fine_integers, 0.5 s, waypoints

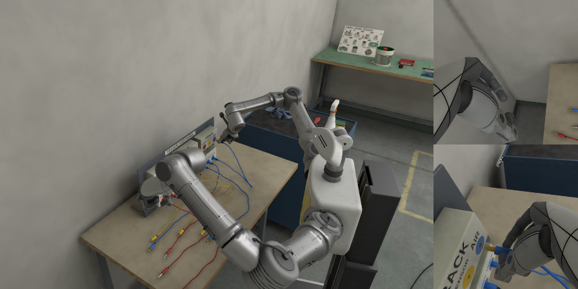R 587 -456 199, 61 7 -79, -34 -87 -34, 2, tips 18 38 122, 19 63 124, 7 49 67, -11 47 61. L 602 348 462, 5 -17 -98, -96 -29 0, 10, tips 17 -32 122, 18 -70 124, 7 -47 80, -11 -43 71. Base. Camera 245 1027 1171, 20 -81 -54, -97 -24 1
58711,-45634,19860,-26963,6584,-9018,173,1757,3768,12193,1887,6261,12402,663,4860,6750,-1144,4653,6062,60200,34827,46235,24329,-18054,2167,1021,1662,-3186,12192,1785,-6980,12379,680,-4675,8022,-1077,-4347,7114,0,0,0

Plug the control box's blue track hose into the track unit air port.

59645,-46140,19922,-27056,6785,-8642,0,1661,4300,12012,1967,5685,12100,665,4836,6780,-1144,4650,6071,60193,34827,46240,24333,-18057,2162,1006,1625,-3164,12185,1780,-6930,12371,674,-4694,8053,-1076,-4379,7179,2,1,-1
